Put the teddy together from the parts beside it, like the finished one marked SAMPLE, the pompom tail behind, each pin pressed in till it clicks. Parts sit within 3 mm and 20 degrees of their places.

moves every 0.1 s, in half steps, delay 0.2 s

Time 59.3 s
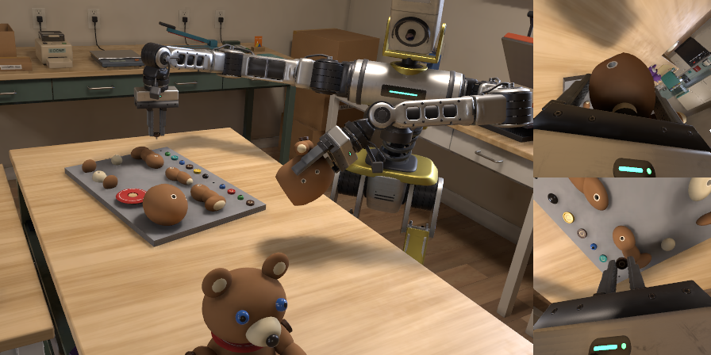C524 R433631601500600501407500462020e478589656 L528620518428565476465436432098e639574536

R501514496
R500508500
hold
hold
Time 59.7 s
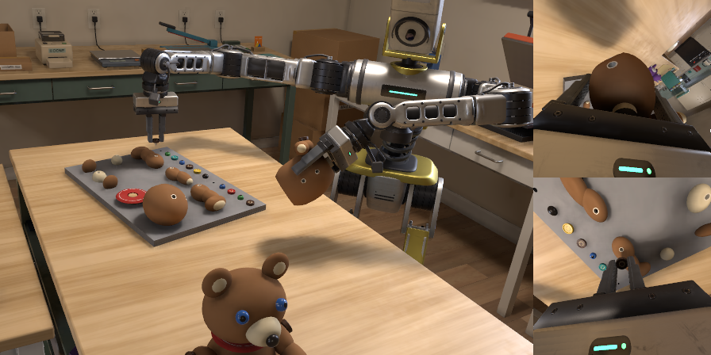C524 R434634599500600500407500462020e477589655 L528619518428565476465436432098e639574536

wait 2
R503508495
R504516491
R503522489
R504524491
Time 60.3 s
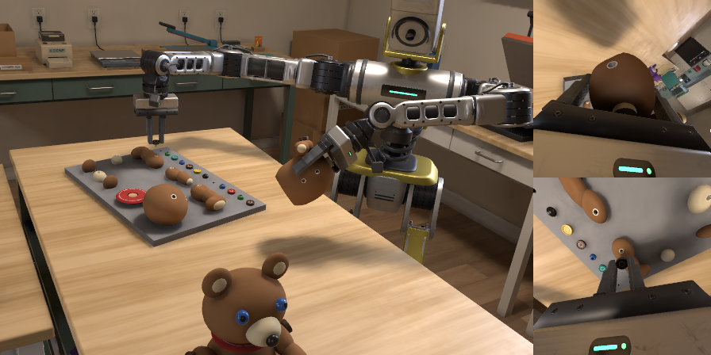C524 R434637597500600500407500462020e477589655 L528619518428565476465436432098e639574536

R503522495
R502520500
R500520502
R500518500
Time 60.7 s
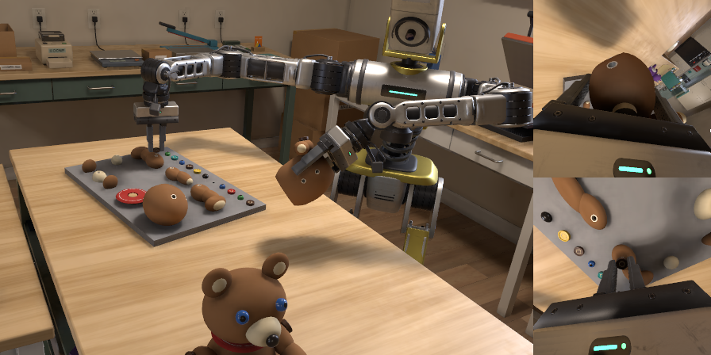C524 R435641596500600500407500462020e477589655 L528619518428565476465436432098e639574536

R500516500
R500512500
R500512500
hold
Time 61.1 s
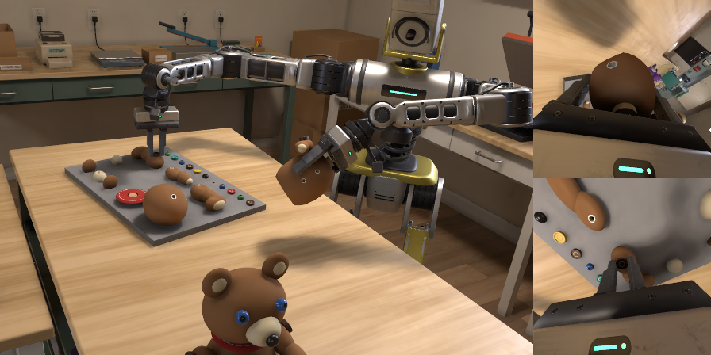C524 R435643596500600500407500462019e477589655 L529619518428565476465436432098e639574536

hold
R499506502
R499500502
R499488502
